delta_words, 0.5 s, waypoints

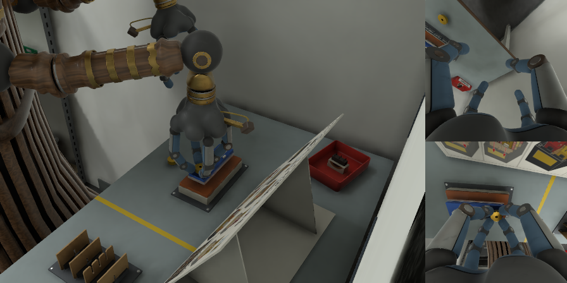R -14 598 710, 0 100 0, -96 0 -29, 23, tips 0 -21 178, 23 0 179, 0 22 178, -20 -1 177. L -61 512 1037, 29 95 -10, -80 30 52, 65, tips 0 42 179, 87 0 179, 0 -42 179, -87 0 179. Base. Camera 1485, 1 60 80, 100 -2 0

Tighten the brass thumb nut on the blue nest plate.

R up 1 away 1 ccw 41 open 15t500492500i508500499m500508500r493501500 L right 0 open 1i500500500m500500501r500500500 B500500500
